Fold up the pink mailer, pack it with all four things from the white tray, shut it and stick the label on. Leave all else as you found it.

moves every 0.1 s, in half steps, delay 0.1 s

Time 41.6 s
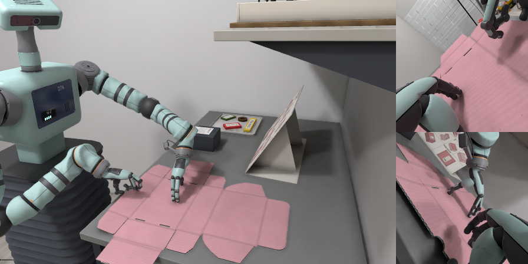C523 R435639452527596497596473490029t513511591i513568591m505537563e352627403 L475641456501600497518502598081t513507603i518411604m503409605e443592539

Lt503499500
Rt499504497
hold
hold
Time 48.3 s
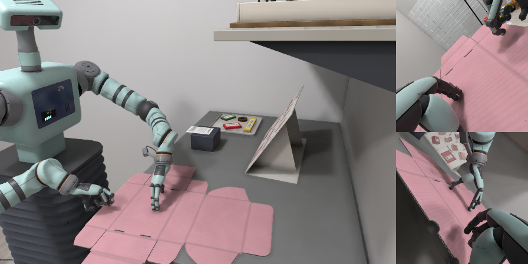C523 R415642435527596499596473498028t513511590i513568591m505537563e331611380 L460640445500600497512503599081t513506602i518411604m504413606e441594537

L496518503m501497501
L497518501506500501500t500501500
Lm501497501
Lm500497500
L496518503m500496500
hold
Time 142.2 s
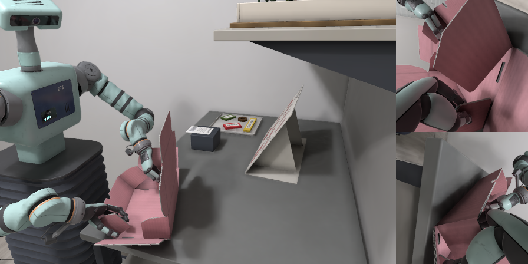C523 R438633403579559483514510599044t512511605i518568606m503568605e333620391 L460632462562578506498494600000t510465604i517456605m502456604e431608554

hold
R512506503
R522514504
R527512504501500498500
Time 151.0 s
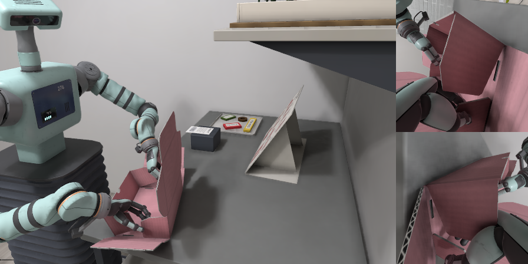C523 R455632404578558478521509597024t513519604i518556605m504557605e348621392 L464632463562578496514494599000t510465603i517456605m502457603e435603559

R513518500
R506518501t500501500
hold
Rt500501500
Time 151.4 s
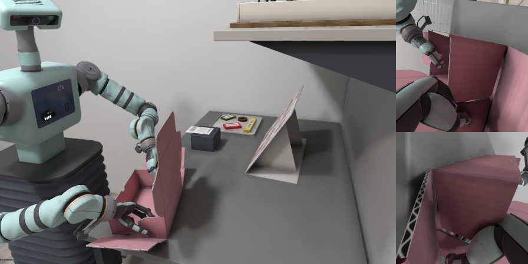C523 R458635404577560478521509597023t513520604i518556605m504557605e351621393 L464632463562578495514494599000t510465603i517456605m502457603e435603559

Rt500501500
R503504499
Ri500496500m500495500
R500504500 L505522503
Ri500495500m500495500 L505520503
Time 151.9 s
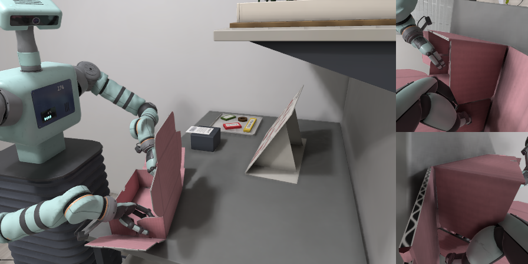C523 R458635404577560478521509597022t513521605i518556605m504556605e351621394 L464632463562578495514494599000t510465603i517456605m502457603e435603559

Ri500495500m500495500
Ri500495500m500495500 L504518502
R498504499i500495500m500495500
Ri500495500m500495500 L505516503
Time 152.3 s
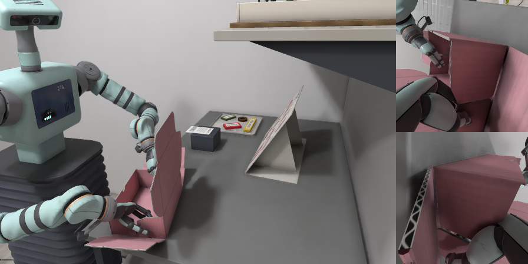C523 R458635404577560478521509597015t513521605i518549605m504549605e351621394 L464632463562578496514494599000t510465603i517456605m502457603e435603559

Ri500495500m500495500
Rt500502500m500499500 L504514502
R497504501t501512497i499494497m500498498
Rt503527490i499486492m500494495 L503512504
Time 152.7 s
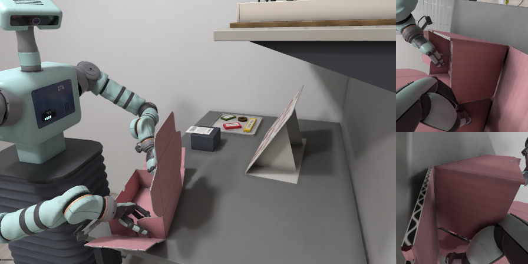C523 R457635404577560478521509597010t513521605i518544606m504544606e351621393 L464632463562578496515494599000t510465603i517456605m502457603e435602559

Rt504536481i498479486m501489493
R498502499i499479486m501490494 L504512502
Rt504531483i500478486m502490495
hold
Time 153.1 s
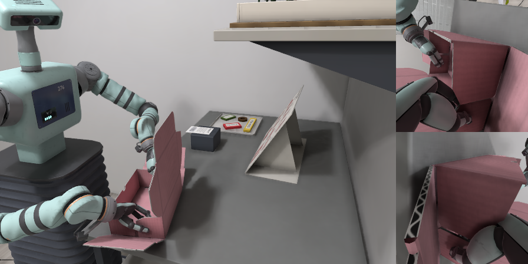C523 R457635404577560478521509597000t513531602i517540603m502541603e351621394 L464632463562579496515494599000t510465603i517456605m502456603e435602559

Rt504531482m502490494
hold
Lt504479490i500513494m502507497
Lt500499500i500501500m500501500
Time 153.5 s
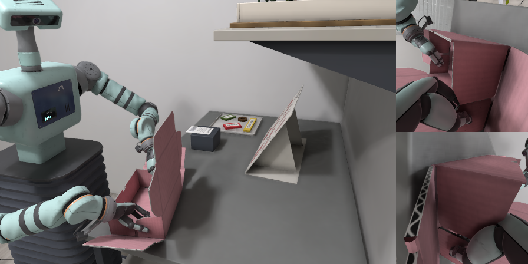C523 R457635404577560478521509597000t514531603i517540603m504541603e351621394 L464632463562579496515494599000t510465604i517456605m502456603e435602559

L503512504t500501500i499499500m499499500
Lt500501500i497498500m499498501
Lt501501499i499498499m500498500
Lt501502499i499497499m500497500
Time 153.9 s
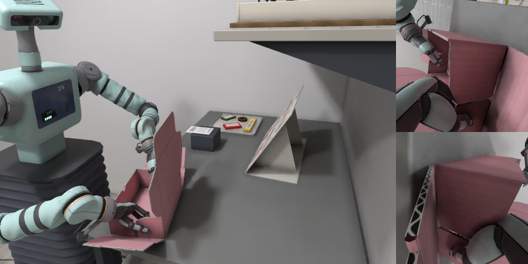C523 R457635404577560478521509597000t514531603i517540603m504541603e351621394 L464633463561579496514494599001t510468604i517454605m502455603e435602559

Lt502509500i500491500m500490501
Lt502515501i500486501m501484502
Lt502517501i501482501m501482501
Lt501515501i501485501m501485501
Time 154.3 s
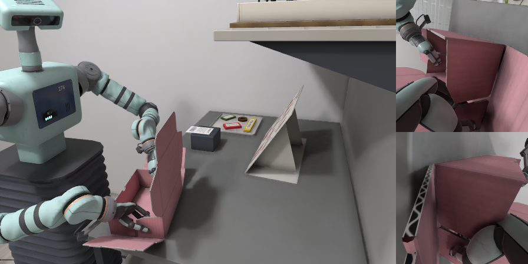C523 R457635404577559478521509597000t514531603i517540603m504541603e350622394 L465634463560580496514494599024t512479604i517443605m502442605e435602559

hold
Lt500505500i500496500m501496500
Rt503531482m500489493
hold
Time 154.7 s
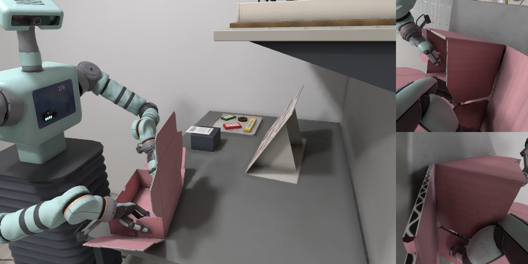C523 R457635404577559478521509597000t514531603i517540603m504541603e350622394 L465634463560580496514494599047t512490605i518431606m503431605e435602559

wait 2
L499480502
L499450502
L501430507
L504424520
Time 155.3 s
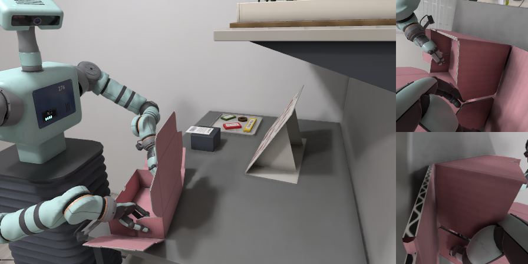C523 R457635404577559478521509597000t514531603i517540603m504541603e350622394 L465629463560580496514494599047t512491605i517430605m504431605e437600559

L503438526498498508500
L499458524493498523500
L498472523491498533500
L498476523489498537500
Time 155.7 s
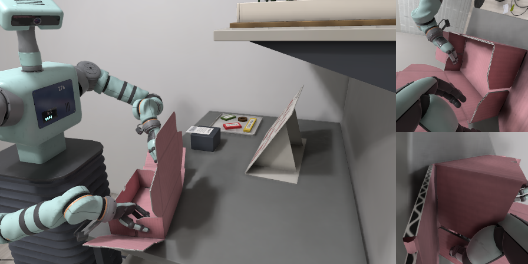C523 R457635404577559478521509597000t514531603i517540603m504541603e350621394 L465616468554584495514497599047t512491605i517430605m504431605e441593564

Rt502531482i498479487 L498478523487498536500
L498478523487498536500
L498478523489498537500
L498478523489498537500
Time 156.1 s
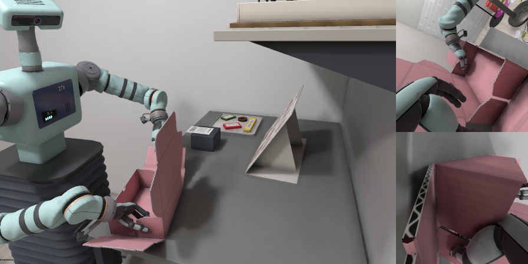C523 R457635404577559478521509597000t513531603i517540604m504541603e350622394 L463612473529595487512510599047t512491605i517430605m504431605e441588571

L498478523489496537500
L499480526490496535500
L497488534485490526500
L494500548480480510500
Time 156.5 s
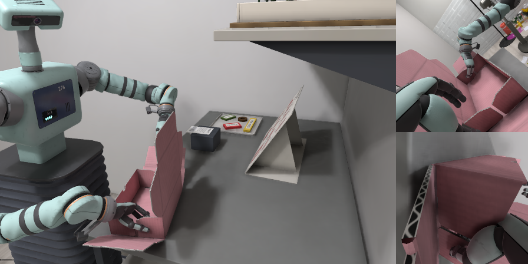C523 R457635404577559478521509597000t513531603i517540604m504541603e350622394 L462607478503598479505521598047t512491605i517430605m504431605e440586576

L492506558478472500500
L493508561478470496500
L494510559478470496500e421536567
Rm500488492 L492510558478470496500e416536559
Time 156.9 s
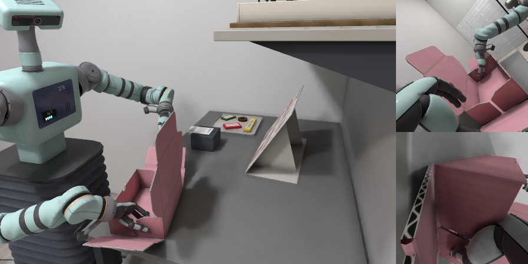C523 R457635404577559478521509597000t513531603i517540604m504541603e350622394 L461608490506593463486537592047t512491605i517430605m504431605e427591592

L492506545483478498500
L495502520492490498500
hold
hold
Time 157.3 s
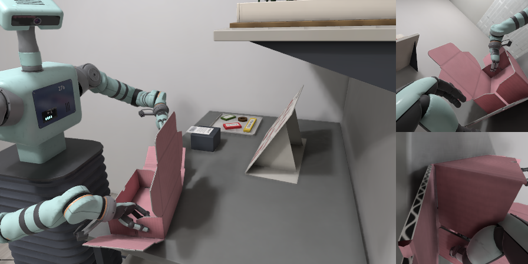C523 R457635405577559478521509597000t513531603i517540604m504540603e350622394 L460610499514587453473549583047t512491605i517430605m504431605e414596601

hold
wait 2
L496496498
hold
hold
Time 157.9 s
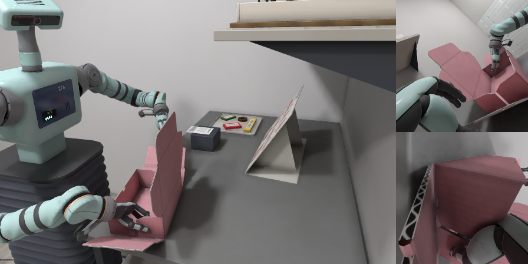C523 R457635404577559478521509597000t513531603i517540604m504540603e350622394 L460610499514587454473549583047t512491605i517430605m504431605e414597601

hold
L501514512488502497500
L503532526475502492500
L505538531470502492500
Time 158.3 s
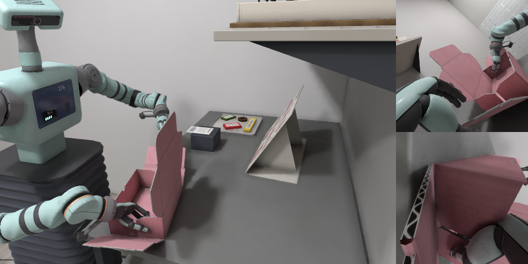C523 R457635404577559478521509597000t513531603i517540604m504540603e350622394 L460612500515584448475554580047t512491605i517430605m504430605e412598601

L506540529473500491500
L505550518479500492500
L499558502487500494500
L495538482495500497500
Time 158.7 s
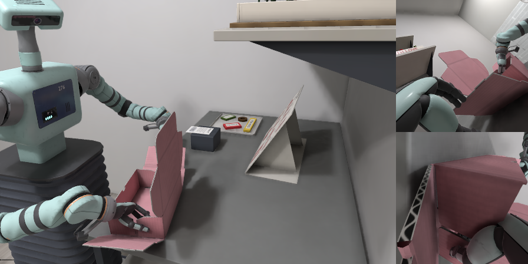C523 R457635405577559478521509597000t513531603i517540604m504540603e350622394 L462622505519572433478569569047t512491605i517430605m504430605e397610599

R496506498 L493512468496500498500
L494502462487500496500
R498508499 L494502462475502492500
L499510462478512494500
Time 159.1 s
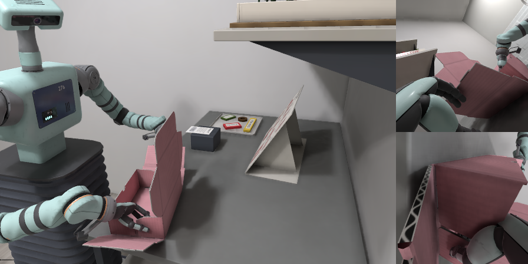C523 R457635405577559478521509597000t513531603i517540604m504540603e350621394 L461626498521565427480576562047t512491605i517430605m504431605e394618592

L502516459484522497500
L508508455488524497500
L513496451490522497500
L514488449491520500500
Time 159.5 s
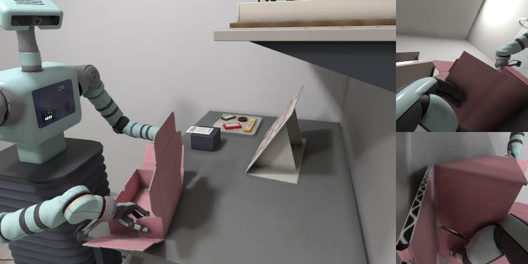C523 R457635405577560478521509597000t513531603i517540604m504540603e350621394 L462628489511555417492584554047t512491605i517430605m504431605e396624578

L512486448493520501500
L506486450494518499500
L502484450496516498500
L498484448500516500500
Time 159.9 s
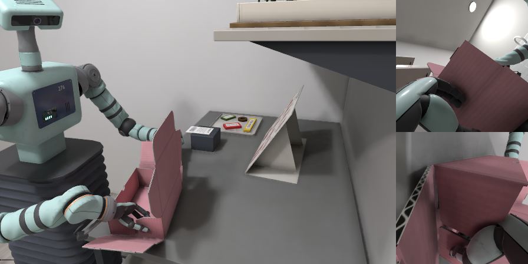C523 R457635405577560478521509597000t513531603i517540604m504540603e350621394 L464625478499549413500587549047t512491605i517431605m504431605e406624568

L499486446504514500500
L497486445512510499500m500499501
L495486446519506498500m500498501
R497508501 L495492460526504497500
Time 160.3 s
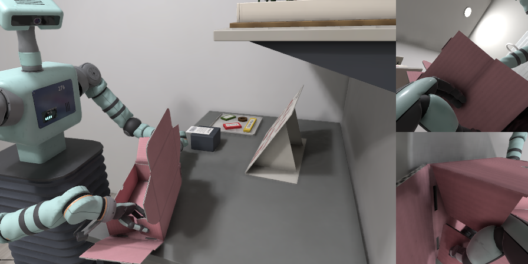C523 R457635404578559478521509597000t514530603i517541604m504537602e350621394 L463623467491553416505585553046t512491605i517433605m504432605e414621561

Rt504533480m500494496 L495498473533502496500i501497500e545464517
L495500478538500496500i501495500m500497500
R499510506 L495502478538500494500
L493504477538500494500i501492501m500493501
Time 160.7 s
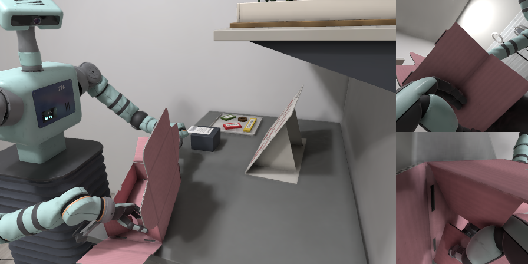C523 R457634404579558478521509597000t515530603i517541604m505537602e350621393 L463622464491571430507571570043t512491605i518436604m504435605e423614564

L493504477538500494500i500490501
L493504477540502495500i500489501m500490501
L493504477540502495500i500489501m500489501
R498512508 L495506478540500495500i500489501m499488501
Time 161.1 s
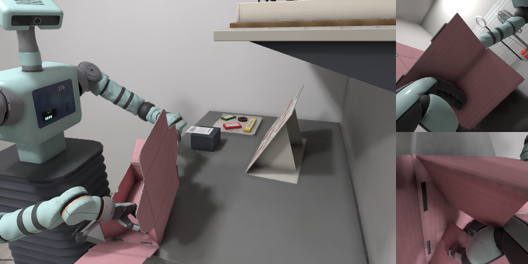C523 R457634403579558477522509597000t516529603i517540604m505535601e350621393 L463623462493587451509550586043t512491605i518433605m504436605e433604565

L497508479540500495500m499486501
L498508477540502495500i500489500m499484501
L495512478540502495500i500490499m499483500
R498512513 L495516478540500495500m499482500
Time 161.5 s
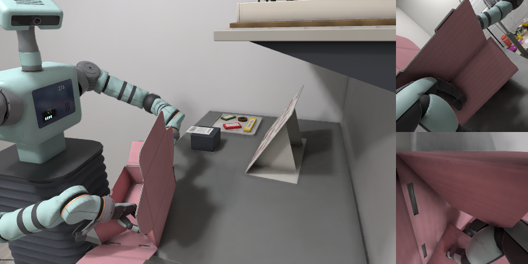C523 R457634403578558475523510597000t516526603i517538603m504534600e350621393 L463624462496597475511526596044t512491605i518430606m504437605e441593562

L495522478539500497500m499481500
L496534480534502499500i500495499m499482499
L495540482528502498500i500499499m499483498
L494528484i500504500m499483498
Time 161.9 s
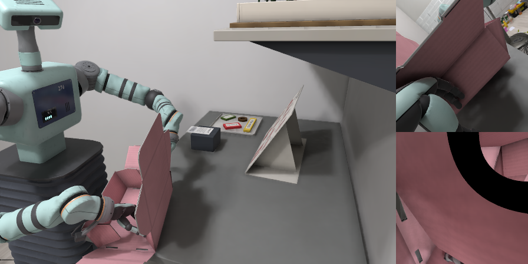C523 R457634402577558474524511596000t517522604i517536602m504532598e350621393 L463630462499600493511507599051t512491605i518423605m504433606e445587556

Li500507500m499482497
hold
hold
R499504521 L495500493m499481497
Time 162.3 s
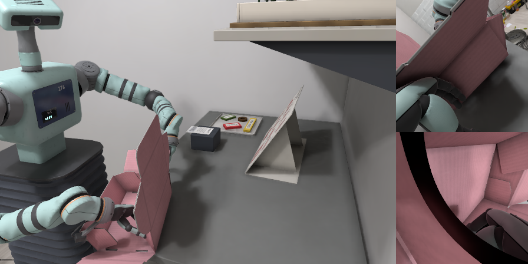C523 R457635402577558474524511596000t517522604i517536602m504532598e350622394 L463632462500600496510504599047t512491605i518429605m504433606e445588555

R499502521 L497500505i500501500m499481496
L500500513m499482496
R498500519 L501498521
L502498537
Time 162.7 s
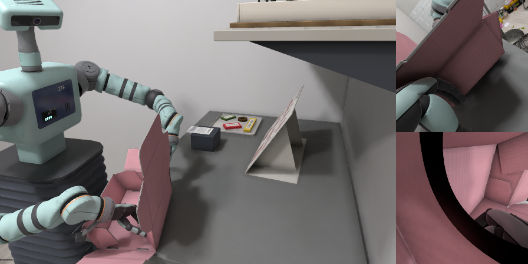C523 R457635402578558475524511597000t516524604i517537603m504533599e350622394 L464632466499600498511502599051t512491605i518430605m504424604e445587557

R498502513 L504498551m499493499
Rt503535481i498480486m500496498 L503498559m499498500
Ri498478485m500494497 L502496565m499503501
Rt503532482m500492495 L502496574m500506501
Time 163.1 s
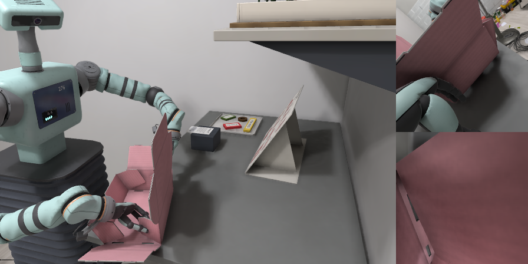C523 R457635404578558477522509597000t515529603i517539604m504537601e350622394 L465632477499600500511500599055t512491605i518430605m502417603e444586566

L499494581m501508501
L499494586m501510501
L499494586m501508501
L500494584
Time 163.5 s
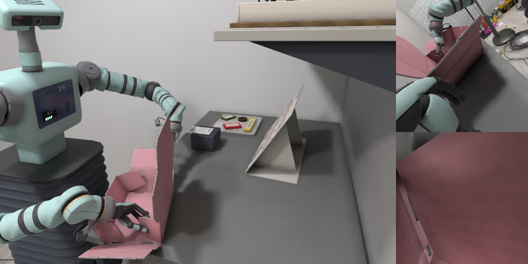C523 R457635404578558477521509597000t515529603i517539603m504537601e350622394 L465631495500600500511500599050t512491605i518430605m503427605e439583581

L499494577
L499496548
Rt504532482i498479485m501491494
hold
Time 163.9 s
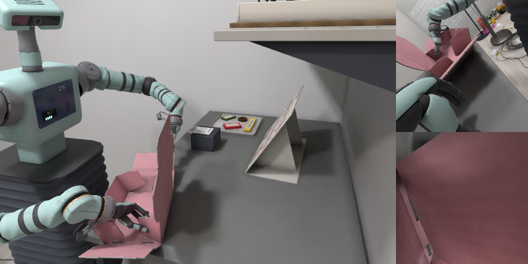C523 R457635404578558477521509597000t515529603i517539603m504537601e350622394 L464631508499600500511500599048t512491605i518430605m504430605e433580592

hold
L498462499t500498500i500502500m500502500
L498426499t501492499i500506500m500503499
L498412499t500499500i500502500m500502500
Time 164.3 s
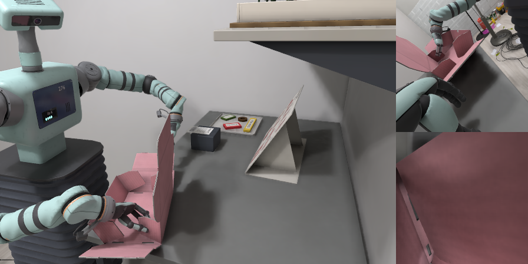C523 R457635404578558477521509597000t515529603i517539603m504537601e350622394 L465625508499600500511500599046t512490605i518431605m504431605e433578593

R499502502t505532482m501490493 L497416496501500498500t501490499i500507500m500504500
R499502511500504500500 L484434483500502487500t500502500i500498500m500500501
R500502518500510500500 L470454466501506476500t500503500
R500500522502512501500 L467474453501506470500
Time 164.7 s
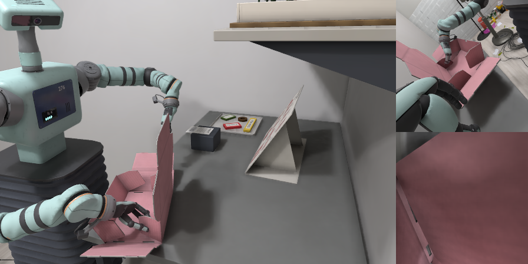C523 R457635406578558475523510597000t515529603i517539603m504537601e350622395 L463610505507600501512498599038t513485604i518435605m504434605e435569594

R502500523502512501500 L470492443500506467500i500499500
R502502523500512500500 L474504439500506467500
R501502525500512500500 L476512440500506467500
R499500524502512501500 L478514439498506468500
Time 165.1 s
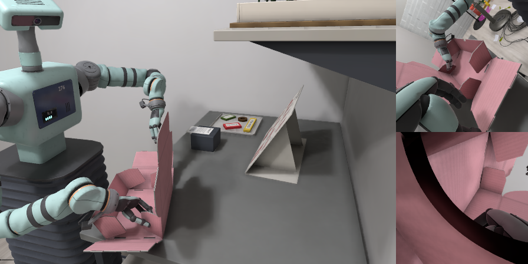C523 R458635410575558468532510594000t515529603i517539603m504537600e350625400 L458609493531595502516493599043t513489604i518432605m504433606e439569588

R500500522502512501500 L478516439498506468500
R502500523500512500500 L480520439500506467500
R500500522500512500500e504514542 L482518445501506470500
R498500514t506532482m501489492 L488510465501504480500
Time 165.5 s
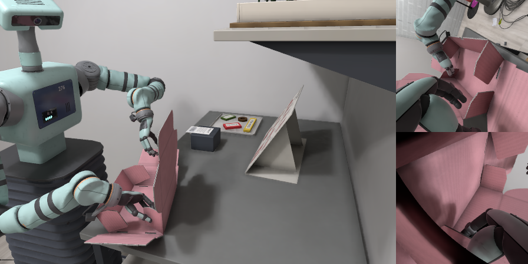C523 R459635415572558462540510591000t515529603i517539603m504537600e351628406 L454613479553585500518489598043t513489604i518433605m504433606e444578575

R497500505 L494502490499502493500
L497498501
hold
hold
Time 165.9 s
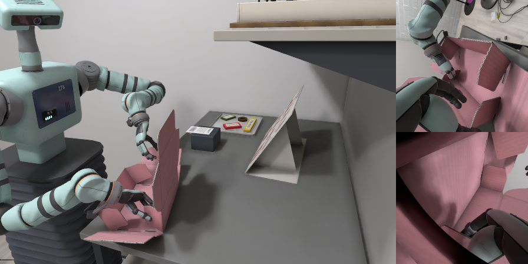C523 R459635416571558460542510590000t515529603i517539603m504536600e351629410 L454614476558582499519488597043t513489604i518433605m504433606e444581571

hold
hold
L499498502
hold
L499496502
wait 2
R498502499 L477512489498490490500
Rt506532483i498480486m501489491 L454524476497480479500
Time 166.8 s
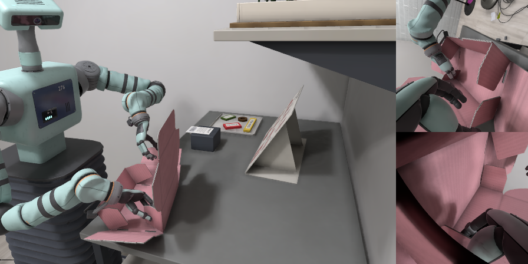C523 R459635416571558460542510590000t515529603i517539603m504536600e351629410 L454614477558582499519488597043t513489604i518433605m504433606e444581571

R498502499 L450528474495478473500
R498502499 L458530477493482472500
L473538487492490470500
R500504500 L490544493495498469500
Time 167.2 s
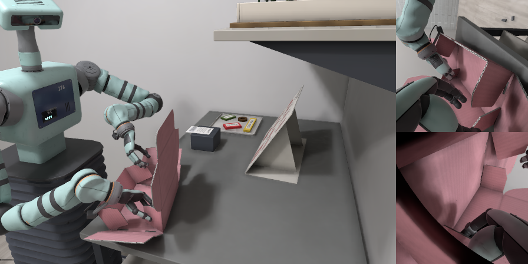C523 R458635416571558460542510590000t515528603i517538603m504536600e351629410 L445620472571570506502489599043t513489604i518433605m504433606e440595560

L512546494499500479500
L527544495
L524536496
L514524498
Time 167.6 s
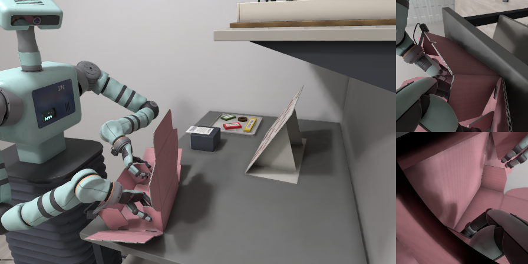C523 R458635416571558460542510590000t515528603i517538603m504536599e351629410 L447630470581559506499491600043t513489604i518433605m504433606e436601560

R498502499 L515512496
L522506495
L526502497e513482500
L528504498
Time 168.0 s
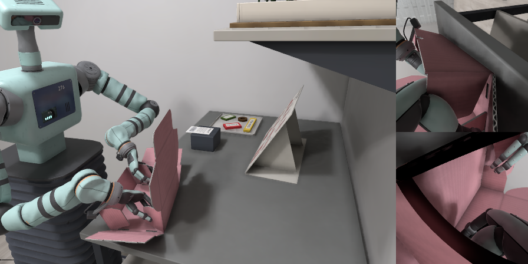C523 R459635416571558460542510590000t515528603i517538603m504536599e351629410 L451634469581559506499491600043t513489604i518433605m504433606e437600560

L528508498
L525508499
L516506499
hold
